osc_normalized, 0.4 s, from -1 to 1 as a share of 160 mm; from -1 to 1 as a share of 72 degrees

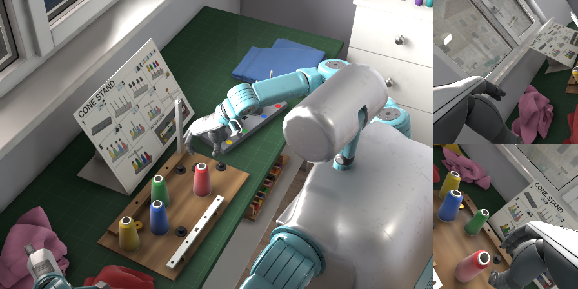R 555 -128 882, 0 0 -100, 92 40 0, 49, tips 15 15 124, 24 79 125, 6 79 125. L 515 459 996, 33 -14 -93, -88 31 -36, 96, tips 15 12 123, 21 -106 124, 4 -106 125. Base. Camera -173 812 2034, 43 -59 -69, -81 -59 0

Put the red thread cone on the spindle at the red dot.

[-0.040, 0.099, -0.016, 0.000, -0.003, 0.003, -0.03, 0.000, 0.000, 0.000, 0.000, 0.000, 0.000, 0.000, 0.000, 0.000, 0.000, 0.000, 0.000, 0.000, 0.000, 0.000, -1.00, 0.000, 0.000, 0.000, 0.000, 0.000, 0.000, 0.000, 0.000, 0.000, 0.000, 0.000, 0.000]
